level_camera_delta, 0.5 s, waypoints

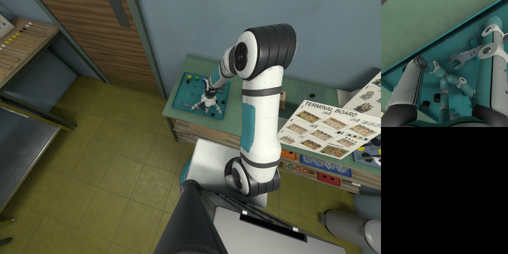R 118 807 463, 0 100 0, 15 0 99, 9, tips 0 -12 132, 104 -34 137, 8 11 132, -8 10 132, -105 -34 136. Base. Camera 817, 0 93 36, 100 0 0

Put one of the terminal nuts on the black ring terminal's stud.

R500469499500500500491t500504497i495502504m497497498r503497497l505502504 B500500500
